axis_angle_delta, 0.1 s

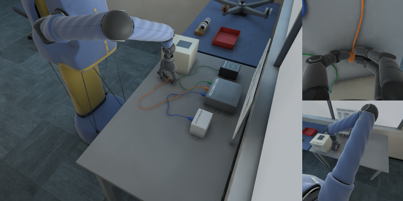R 619 142 3, -1 5 -100, -99 14 2, 9, tips 0 -18 157, 15 11 158, -15 14 160. Base. Camera 1153 -809 976, -39 55 -73, 82 57 -1

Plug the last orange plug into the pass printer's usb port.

position: -0.2 0.0 2.5; rotation: 0.46 0.80 0.38 0.2; gripper: 0.0; thumb: 0.0 1.2 -0.5; index: 0.0 -0.8 -0.3; middle: 0.0 -1.1 -0.5
base: 0.0 0.0 0.0
